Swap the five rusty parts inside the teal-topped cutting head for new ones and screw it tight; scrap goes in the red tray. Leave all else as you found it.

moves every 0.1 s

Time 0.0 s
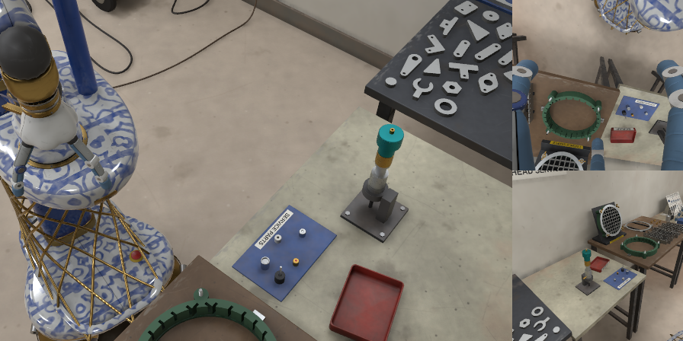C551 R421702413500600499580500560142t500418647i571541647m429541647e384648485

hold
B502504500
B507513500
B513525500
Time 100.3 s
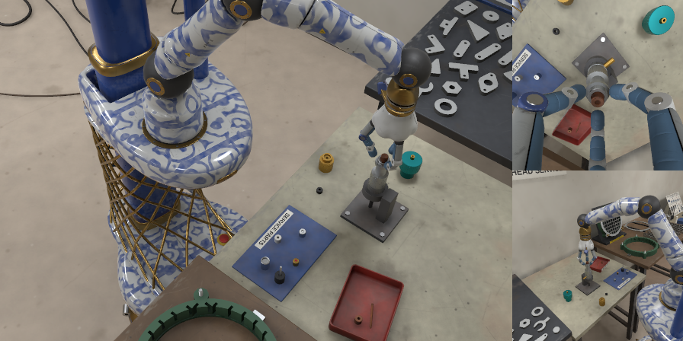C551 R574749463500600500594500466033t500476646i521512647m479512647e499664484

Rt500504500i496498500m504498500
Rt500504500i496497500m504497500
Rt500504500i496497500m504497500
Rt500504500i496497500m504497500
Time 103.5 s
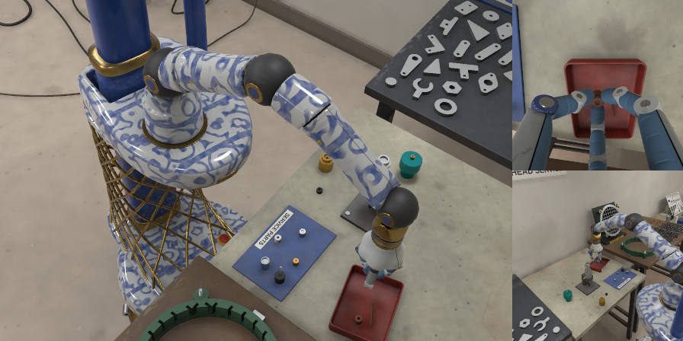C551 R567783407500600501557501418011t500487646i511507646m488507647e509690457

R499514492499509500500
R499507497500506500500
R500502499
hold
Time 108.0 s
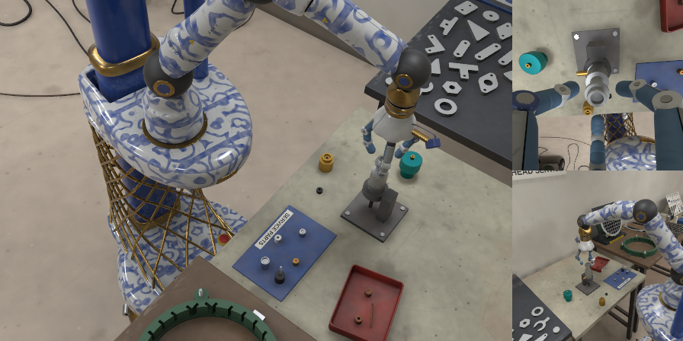C551 R575752463500600500404500471050t500467646i529516646m472517647e505665497

R499532500500501500500
R499525499
R500517500
R500509500
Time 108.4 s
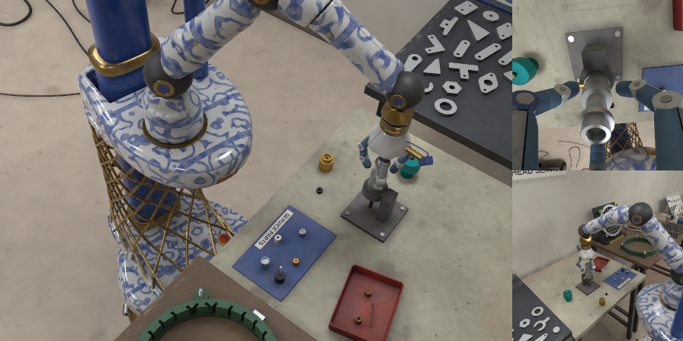C551 R574763463500600500404500472050t500467646i529516646m472517647e509668497

hold
hold
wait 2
Rt500502500i498499500m503498500
Rt500504500i496498500m504497500
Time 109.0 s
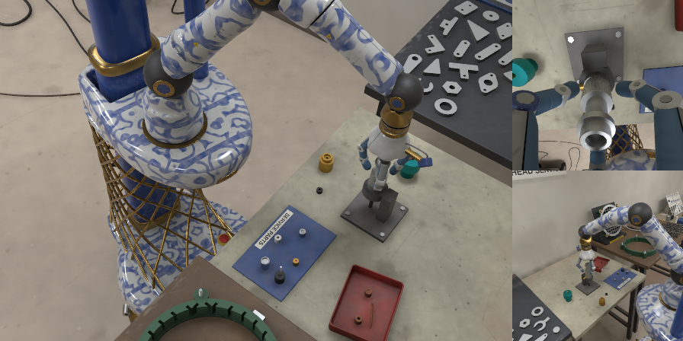C551 R575764462500600500404500472048t500468646i528516646m473516647e509668496

Rm505497500
Rt500504500i496498500m505497500
Rt500504501i496498500m505498500
Rt500504501i496498500m505498500
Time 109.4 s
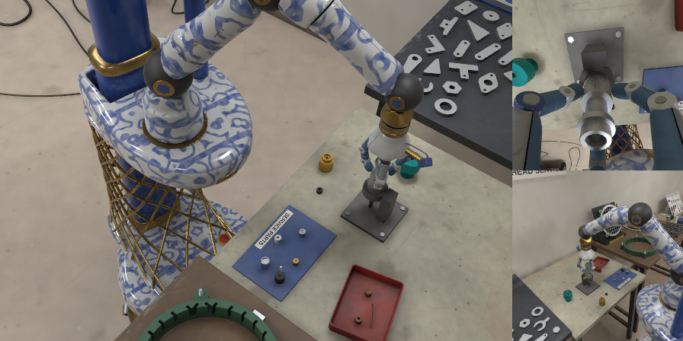C551 R575764462500600500404500472038t500472646i524514646m477513647e509668496

Rt500504500i496498500m501500500
Rt500500499i496497500
Rt500500499i496497500
Rt500510496i489494495m514492494
Rt500519493i481489489m523486488
Rt500520492i479488487m525486486
R500499501500499500500
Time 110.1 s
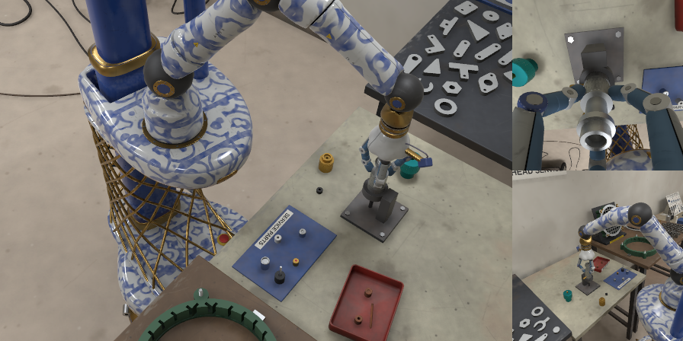C551 R575764462500600500404500472031t500476646i519512646m479512647e509668496

R500499501500492500500t500521491i477486486m527485484
R500499501500485500500t500523489i474484483m529483481
R500499501500481500500t500525487i472481480m533482478
R499499501500478500500i474480480m534484478
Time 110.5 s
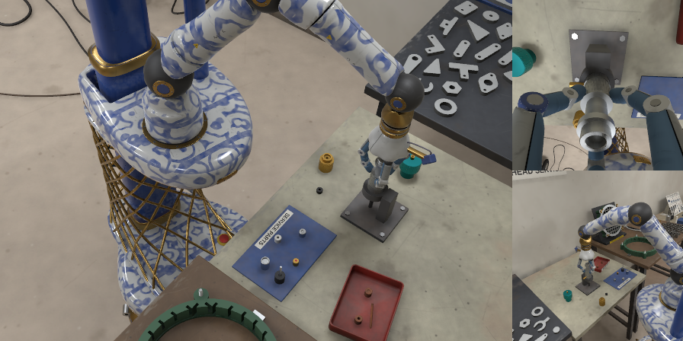C551 R575764462500600500409500459031t500476646i517514646m477510646e508668495

R499499502500475500500i476478481m535486479
R500499501500472500500i477476481
R500499501500465500500i478473481m535490480
R500498501501458499500i480470481m536493480
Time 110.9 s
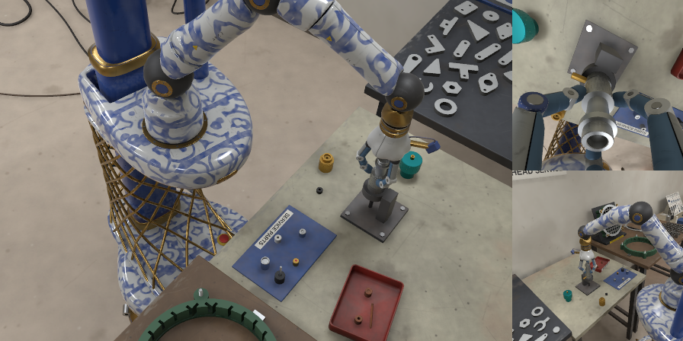C551 R575764463500600500432500427031t500477646i514519645m477505646e508667493

R499498500501451499500i481468481m537496480
R500498500500446500500i482466480m537497480
R500498501500444500500
R502499501501444499500
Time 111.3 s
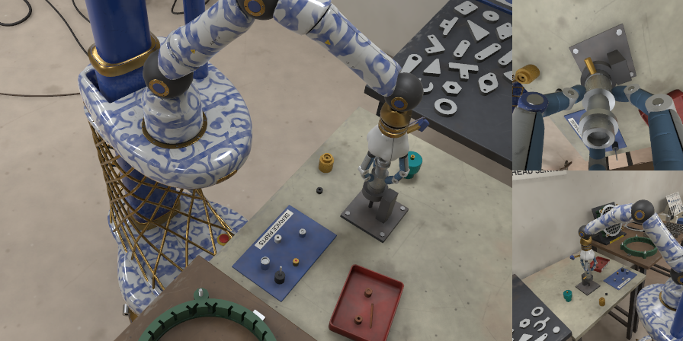C551 R574764462499600499510499401030t500477646i521515646m483511646e505667488

R503498501501444499500i473472479m529490482
R503498503501444499500
R503498504501445500500
R503498504501445500500
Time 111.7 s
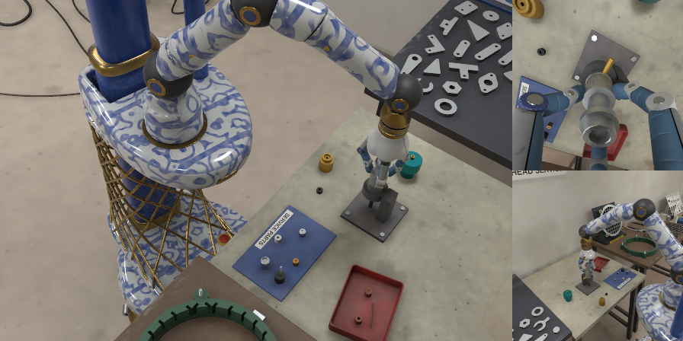C551 R574764461500600500581500441030t500477646i523513646m485512645e503667483

R502498505501445500500t500524488i471473478m526488483
R501498505501444499500
R500498505501444499500
R499498506500445500500
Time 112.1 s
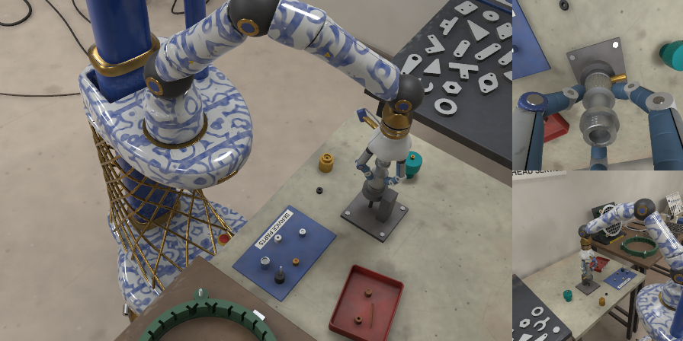C551 R575764461501600500598499521030t500476646i523513646m485512645e502668478

R498498505500445500500
R498498505500444500500
R497498504500444500500
R497498504501445500500m525489484
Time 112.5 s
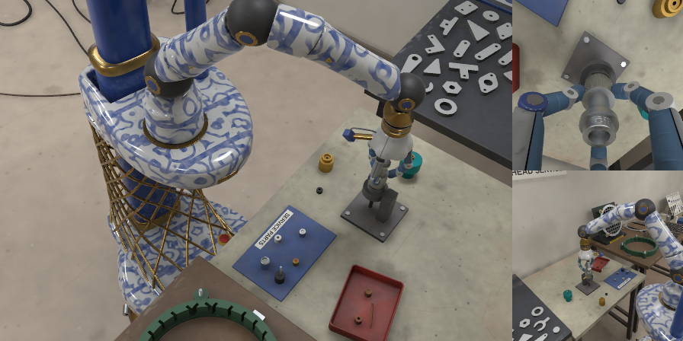C551 R576764462501600499550500587030t500476646i523513646m485511645e501669473

R496498503501445500500
R496498502500445500500
R496497501500445500500
R496497500500449500500i471473477m524490485
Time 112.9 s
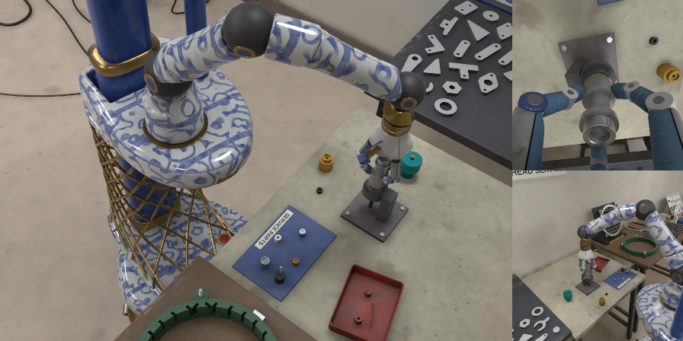C551 R576764463500600500469500595030t500476646i523513646m485511645e499672467

R497497499500468499500
hold
R497498498500498500500
Rm523489486
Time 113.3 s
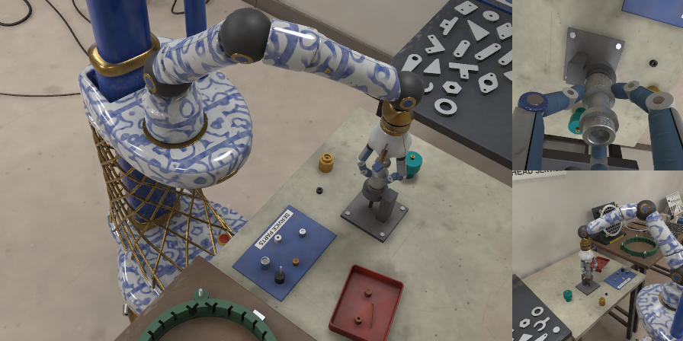C551 R575764463500600500443500582030t500476646i523513646m485511645e498672465

hold
R499499500500500500500
Rm522490487
hold
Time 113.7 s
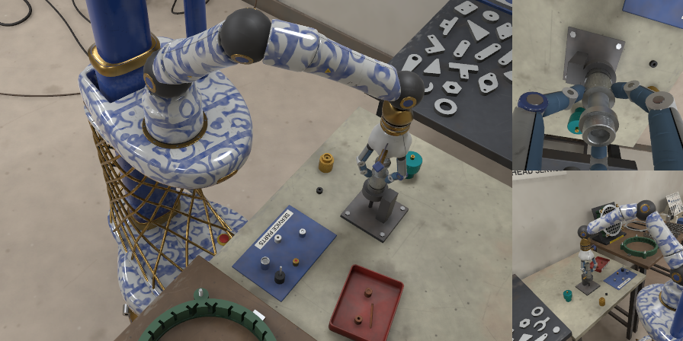C551 R575764463500600500442500582030t500476646i524512646m485511645e499673465

hold
R499500500500500500500t501525488i470474477m520490488
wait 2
Rt501525487
Rt501524488i469477477m518491490
R499499499500501500500t501512495i484488492m509495496
R498498497500502500500t500499500i500500501m501500500
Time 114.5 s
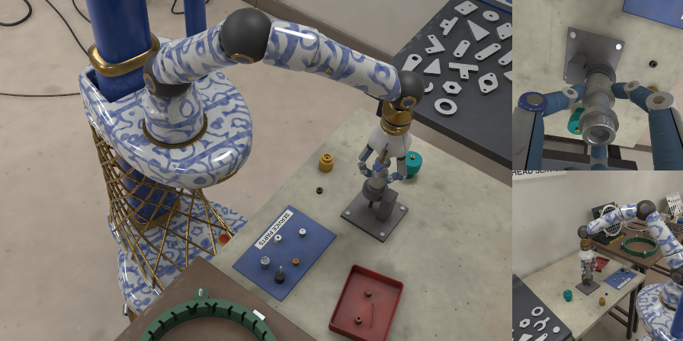C551 R575764463500600499442501582031t500476646i523513646m485511646e499672465

R497497497501502500500i501500500m500501500
Rt500498500i502500500m500501499
R499499498500502500500t500499500i502500500m500501499
R499500499500504500500t500498500i503501500m500501499
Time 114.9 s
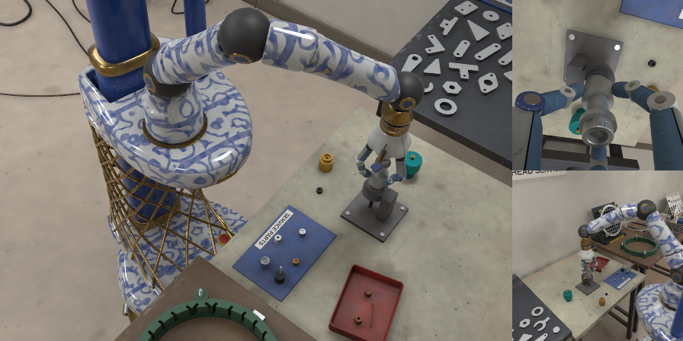C551 R575764463500600500444500583037t500473647i525513647m481513647e498672465

R499500500500518500500t500495500i503502500m493503499
R500499500500538501500m491503500
R500499500500551501500t500498500m491502500
R500500500500554501500i500501500m496501501
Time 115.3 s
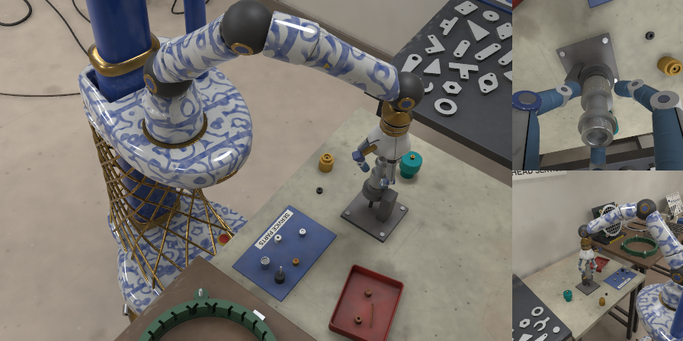C551 R575764463500600500491500600047t500468647i528515647m473516646e499671469

R500500500500554501500m499500500
R500500499499555501500m501499500
R500500500499555501500
R500500500500555500500
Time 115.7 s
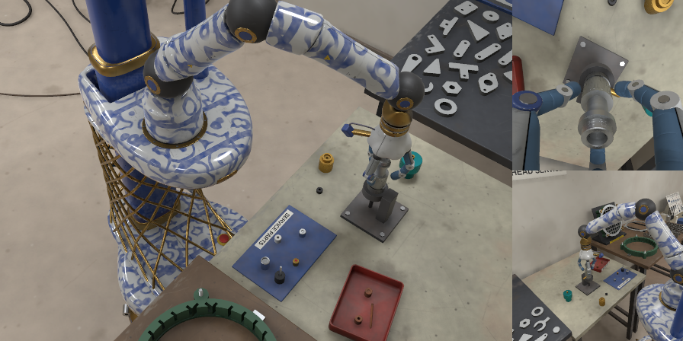C551 R575764463500600500575500566047t500469647i527516647m472516646e501669475

R500500500500554500500
R499500499500554501500
R500499500500555501500
R500499500500555501500
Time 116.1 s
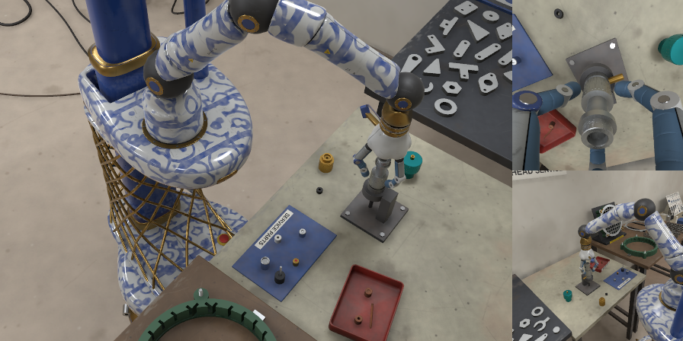C551 R575764463500600500600500500047t500469647i527516647m473516646e502667480

R500500500499554501500
R499500499499554501500
R499500500500554500500
R500500500500555500500
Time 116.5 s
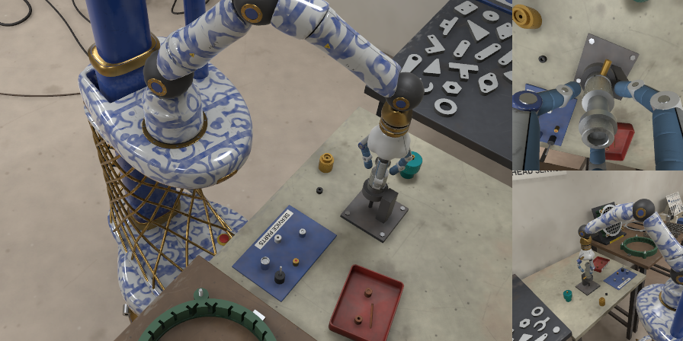C551 R574763463500600500568500426047t500469647i527516647m473516646e504667485

R500500500500555501500
R500500500499554501500
R500500500499554500500
R500500500500555500500
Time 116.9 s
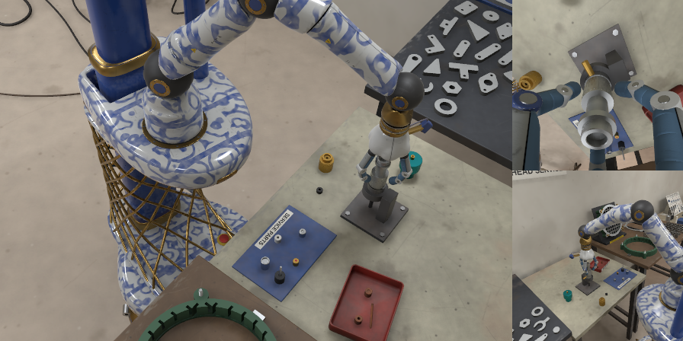C551 R575763463500600500481500402047t500469647i527516647m473516646e506667490

R500500500500555501500
R500500500500554501500
R499500500499554500500
R499500500499554500500
